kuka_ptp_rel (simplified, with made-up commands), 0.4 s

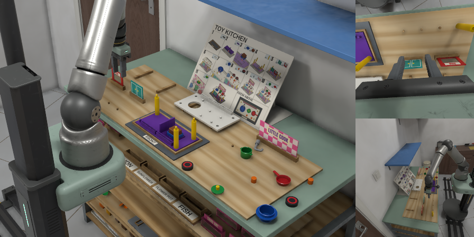R joints -24 35 27 102 -21 48 61, 409 364 150, 0 -1 -100, -1 100 -1, 44. Torso joints 549. Base. Camera -540 -1154 1094, 53 65 -55, 77 -64 0

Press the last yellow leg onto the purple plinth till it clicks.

PTP_REL {A1 -11.79, A2 8.16, A3 -1.67, A4 -13.22, A5 -0.81, A6 5.00, A7 7.27}
